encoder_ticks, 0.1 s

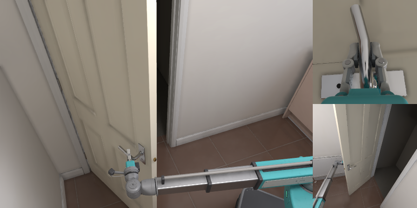R joints -32 204 204 91 85 4, 921 310 1020, 60 -80 -2, -5 -6 100, 14. Torso joints 523. Camera 490 896 2083, 30 -64 -71, -91 -43 0
1687,204,204,3083,3017,2097,14,523

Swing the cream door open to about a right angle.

1683,206,206,3079,3016,2108,0,522
